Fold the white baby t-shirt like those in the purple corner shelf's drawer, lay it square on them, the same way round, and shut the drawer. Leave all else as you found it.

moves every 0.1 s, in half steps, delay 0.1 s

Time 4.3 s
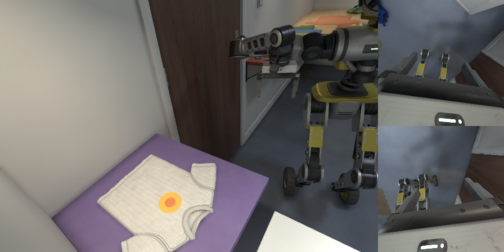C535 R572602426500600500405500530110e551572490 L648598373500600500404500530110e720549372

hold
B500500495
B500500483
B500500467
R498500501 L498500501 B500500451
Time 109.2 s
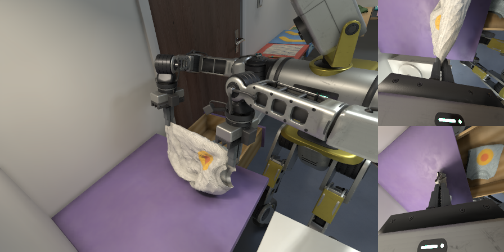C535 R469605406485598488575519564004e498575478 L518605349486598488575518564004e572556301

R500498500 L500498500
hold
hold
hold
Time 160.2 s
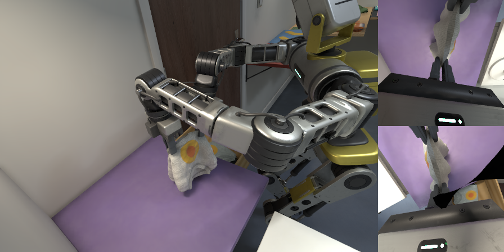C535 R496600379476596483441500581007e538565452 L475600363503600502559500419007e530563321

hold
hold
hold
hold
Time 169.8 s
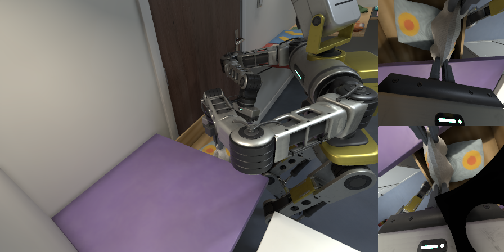C535 R534636415476595483442500582007e541588496 L513636401502600501558500418007e524574329

R486506520 L485508519499500498500
R483504523499500498500 L483506523
R481506524 L483506523499500498500
R483506523499500498500 L483506523
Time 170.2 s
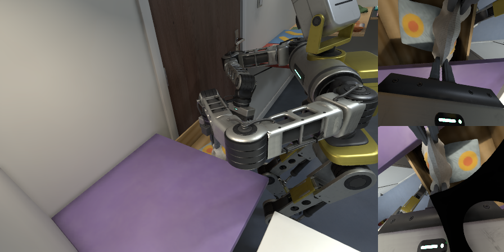C535 R531637420476595482442501582007e544589501 L510638405503600500558498418007e522575334

R484508522499500498500 L483506523497500500500
R484508522497500500500 L484508522
R484508522497500500500 L484510522499500498500
R484510522499500498500 L483510520499500498500
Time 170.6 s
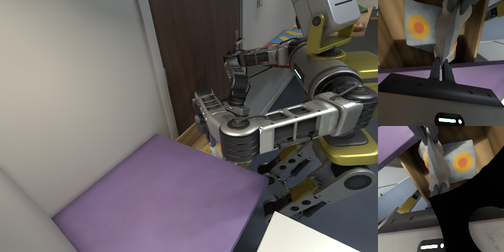C535 R527639425477595480442503582007e547590507 L506640410504600499558497418007e520576340

R483510520499500498500 L484510522
R486512520499500498500 L486512520499500498500
R486512520497500500500 L485512519
R486514520 L485512519497500500500
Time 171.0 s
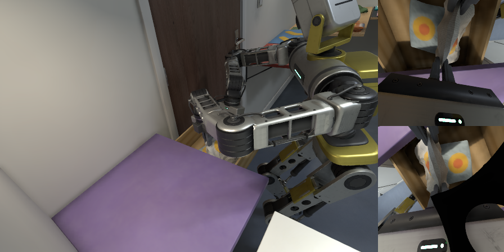C535 R524641429478595479442504581007e550590511 L503642414505600498558495418007e519578346

R487514519497502497500 L486514520497500500500
R487514519 L487516519
R486516518499500498500 L486516518499500498500
R486518518497500500500 L486516518e498502525
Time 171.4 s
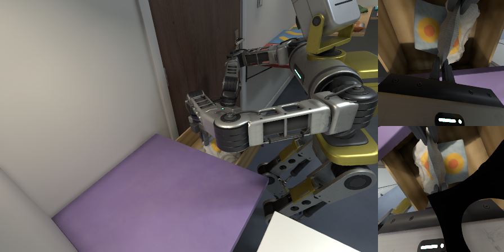C535 R521644433479595478443506582007e553592514 L500645419506600496558493419007e518580352

R487518519 L489518518499500498500
R489518518499500498500 L489518518497500500500
R489518518497500497500 L488518516497500500500
R490518516 L488518516499500498500
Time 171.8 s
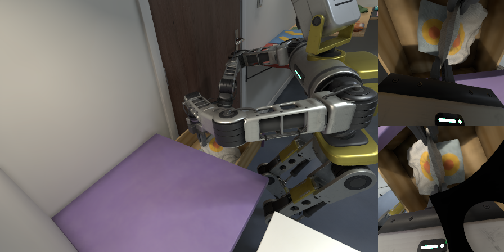C535 R518649438480595476443509582007e556594518 L497649423507600494558491419007e518582359

R489518515499500498500 L489520515499500498500
R489520515499500498500 L489522515496500498500
R489522515496500498500 L489522515
R490522516 L492520515499500498500
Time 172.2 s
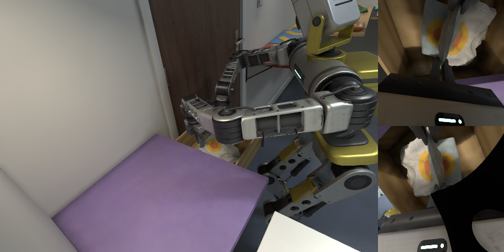C535 R516653441482595474443511581007e558595519 L494654426508599492557489419007e518585366

R492520512499500498500 L492520512499500498500
R492518509499500498500 L491518511
R494514508 L494514508
R495510507 L495510507499500498500
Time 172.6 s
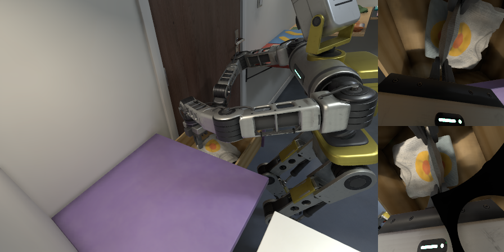C535 R514657443482595473443512581007e559597520 L493658428509599491557488419007e519587370

hold
R498502501499500498500 L498502501
hold
hold
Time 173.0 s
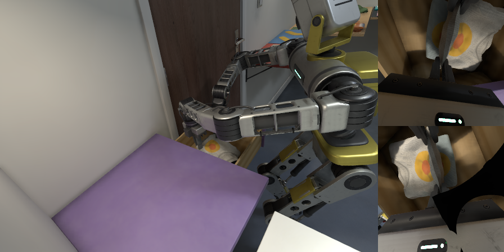C535 R514658444483595473443513581007e560597520 L493658429510599491557487419007e520588372

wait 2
R500500500 L498502501
R498504501 L498504504
R497508505 L497506505
R497510505 L495508507
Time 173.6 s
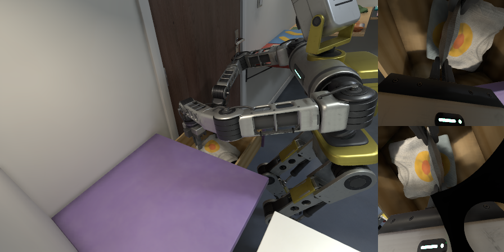C535 R513659444483595473443513581007e560597520 L492659429510599491557487419007e520588373

R495510507 L495512507
R495512507 L495512507
R495514507497500500500 L495512507
R495514507 L495514507
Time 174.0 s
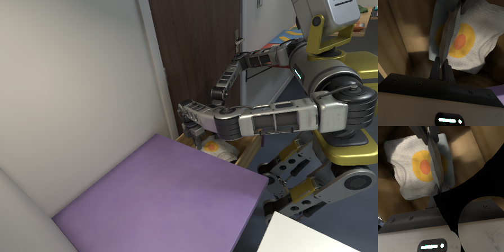C535 R512661445483595472443514581007e561598521 L491662431510599491557487419007e521590375

R495514507 L495514507
R497514505 L495514504497500500500
R497514505 L497512505
R498512504 L498512504
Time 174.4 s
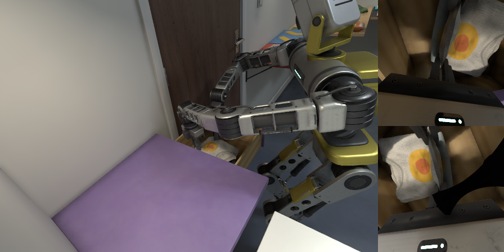C535 R512664447483594472443514581007e561599521 L490664432510599490557486419007e522591378

R498508501 L497510503
R498506501 L498508501
R498504501499500498500
hold
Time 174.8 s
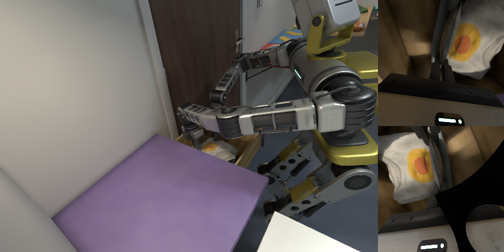C535 R511665447483594471443514581007e561600521 L490666433510599489557485419007e522593380

hold
hold
hold
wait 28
R498500504500500500511 L498500504500500500510
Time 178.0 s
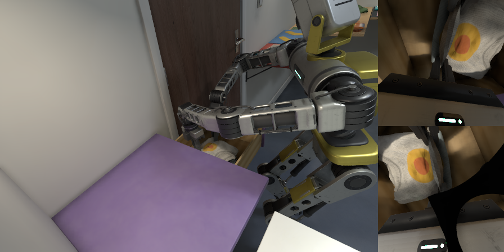C535 R511666447484594471443515581007e562600521 L490666433510599490557486419007e522593380

R497502505501500502500 L495500507
L497500505500500497500
R498500501500500500511 L498500501500500497511
R497498505 L497498505500500500500
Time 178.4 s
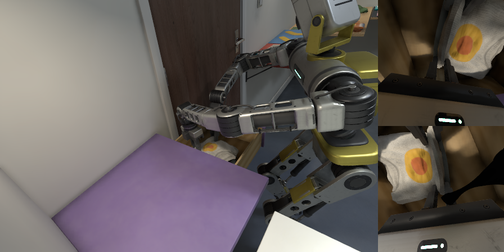C535 R511666448483594471443514581028e562600521 L489666433511599490557485419028e523593382

R492494512 L494494511500500500503
R488482516 L489484515
R488472516 L488474516
R492470509 L491470511
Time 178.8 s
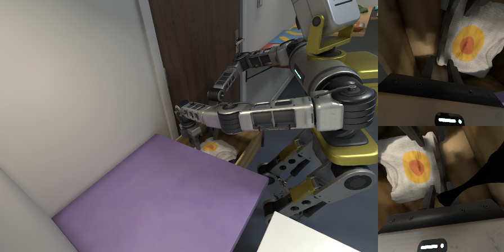C535 R509663450483594471443514581029e562599522 L488664436512599490557485419031e524593386

R497472503500500500503 L498472504500500503500
R502466499 L499466498
R503456497503500500500 L500456497501500502500e487468482
R505448496 L503446495
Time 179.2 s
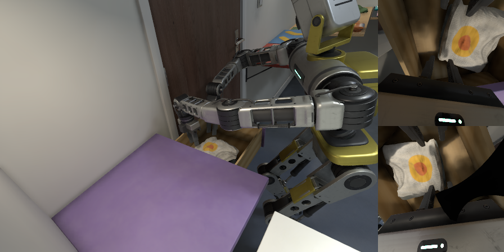C535 R509656451483594471443514581032e562596523 L487657437510599490557486419031e524589386

R508446491501500502500 L506446489503500500503
R512446487501500502500 L510446484
R518448481501500502503 L511448477
R521452476 L515452471
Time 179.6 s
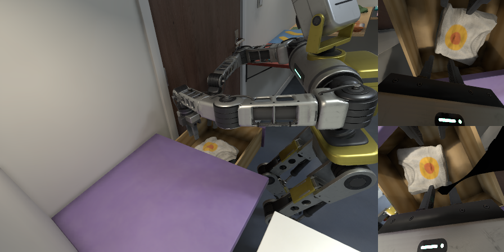C535 R511644449482595473443512581032e561591523 L488645434510599491557487419034e521582379

R523460475501500502504 L516460470501500502500
R520470477 L514470474
R515480484 L511480479
R509490492 L505488490
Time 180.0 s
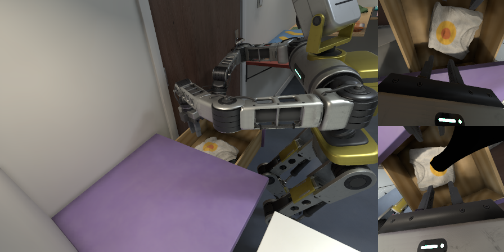C535 R515636444481595474443511581036e559587522 L492637428509599492557488419034e518577368

L500496497
hold
hold
R502500511500502500497 L502498496500498500503
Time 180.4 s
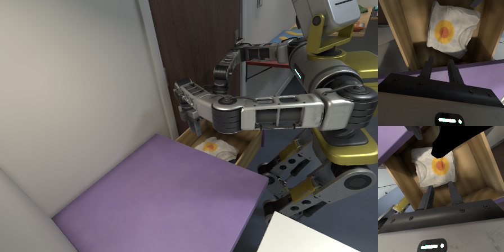C535 R516636443481595474443511581036e559587522 L492636427509599492557488419034e518576367

R507500526 L504494489500498500507
R512500540500504500500 L504488483500498500500
R514502552497508500494 L507486481500496500505e499484477
R516504561497510500500 L507482475
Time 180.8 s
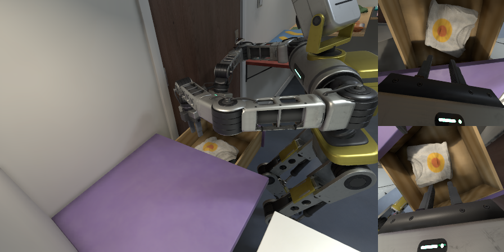C535 R518636451480594474446512583027e566586528 L493634424509599492559488420046e518575363

R517506565498510501496 L507480472500496500505
R517506565497508503500 L508482469502494499500
R516508563497510503495 L509482471500494500505
R514508562498510501500 L509480471500496500500
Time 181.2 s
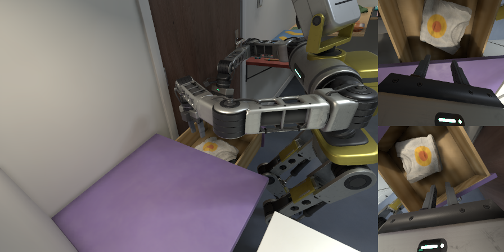C535 R522637465477593473452513587018e580586536 L494630418509599493562489422056e518572355

R513510560497510500496 L507480472499496498505
R513516560496508498500 L507482472499496498500
R514522562496508498496 L507482472500496500505
R513532560495508497500 L508480469500494500500
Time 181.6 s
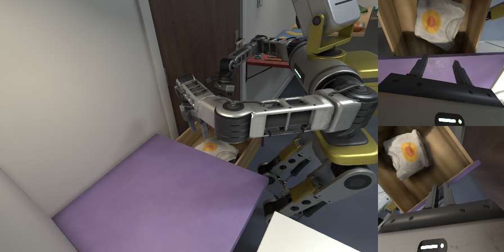C535 R524640477476593472457515589009e589585540 L496626413510599493564488424067e518571351

R511540555493508495500 L509480471500494500505
R506550537495506497500 L507480472500496500500
R502554520497504497500 L507480472500496500504
R497554508499502498500 L507482472499496498500
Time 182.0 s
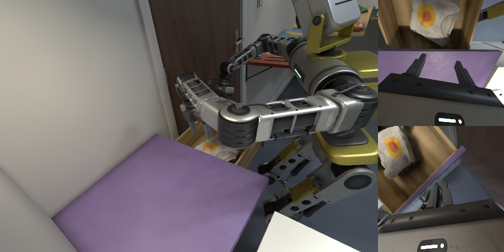C535 R526649486476592470462520590009e598585542 L498622406510599494566489426076e520569344

R495552504500500500503 L506486476499496498500
R496544501500500500503 L505488482500496500500
R497534497500500500494 L505492488e505488488
R499518498e494500500 L502496493
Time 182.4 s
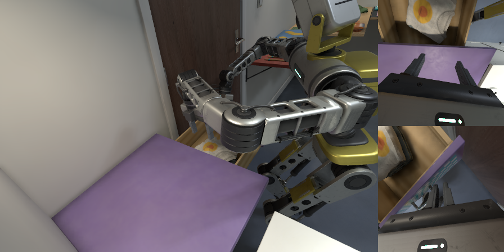C535 R525659487477592469462521590002e597588541 L499619402510599494569489428075e521568339

L499498498500500500503
hold
L500500500
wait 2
R497502497500502500500
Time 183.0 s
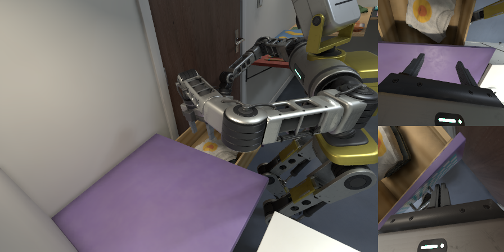C535 R525661487477592469462520590003e596588541 L499619401510599494569489428078e521566338

R495502491
R492502488498502501500
R491500489
R491500489500502500500
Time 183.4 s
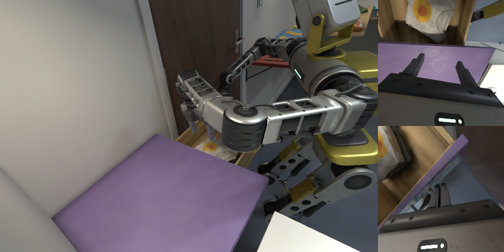C535 R524661485476592469463521591003e595589541 L499619401510599494569489428078e521566338

R489500488499502498500
R488500484497504500500
R483500478494504502500
R478500472493502504500
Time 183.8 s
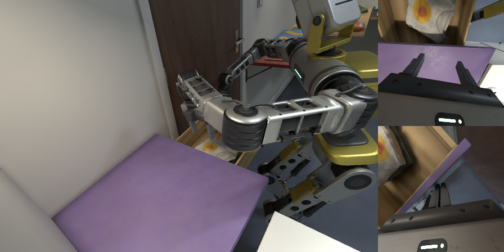C535 R522661483476592469465522591002e592590540 L499619401510599494569489428078e521566338

R475500469493502504500 L500500500
R471500464494502505500
R467500460492502507500
R463498455491500508500
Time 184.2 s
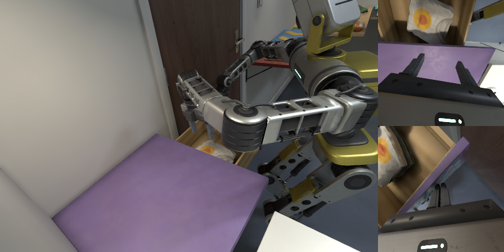C535 R518661477473590466466525591002e587593538 L499619401510599494569489428078e521566338

R461498452491500508500
R458498449491500508500
R458498449491500508500
R458498449491500508500
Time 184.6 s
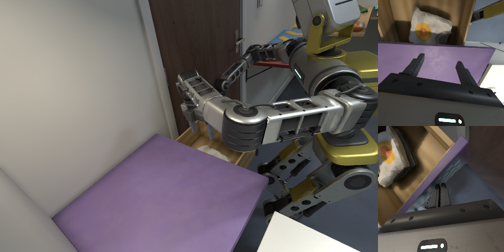C535 R510661468470587461465528589002e580596534 L499618401510599494569489428078e521566338

R458496449489500509500
R458496449489500509500
R458496449489500509500e465512475
R458496449489502509500
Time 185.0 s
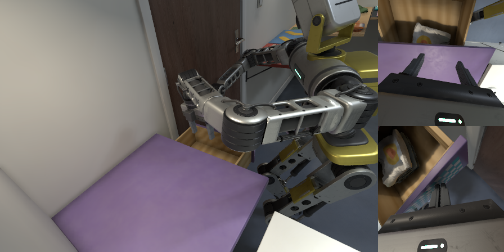C535 R503662458466583455463532587002e573600529 L499618401510599494569489428078e521566338

R458496449489502509500
R458494449491500508500
R458494449491500508500
R457494448489500509500
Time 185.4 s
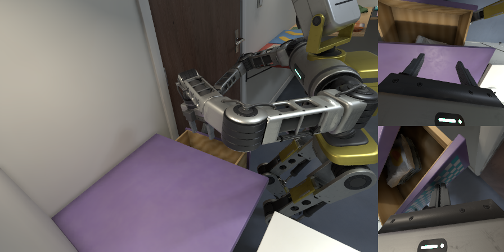C535 R496662449462579451462535586002e568602525 L499618401510599494569489428078e521566338

R456494450489500509500
R458494452489500509500
R459492453489500509500
R460492455491502508500
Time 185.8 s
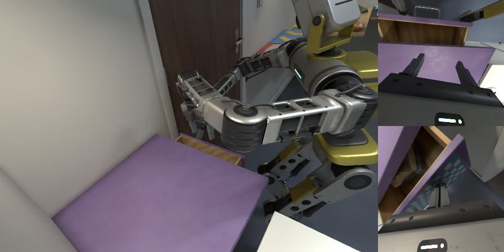C535 R488662438459573446460539583002e560606516 L499618401510599494569489428078e521566338

R463492458492502507500
R467492462
R471492467
R472492471
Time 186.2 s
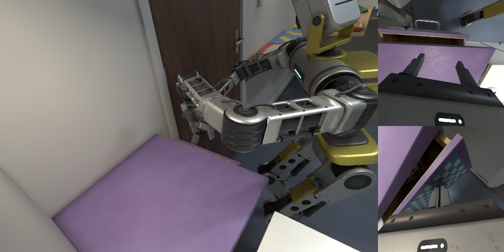C535 R482662431457571444460540582002e556608509 L499618401510599494569489428078e521566338

R475492474
R479492479
R483492483
R488492489
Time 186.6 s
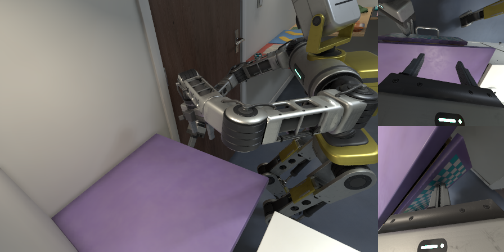C535 R478662426457571444460540582002e553608505 L499619401510599494569489428078e521566338

hold
hold
R490492495
R489490494498500504500
R486486491497500505500
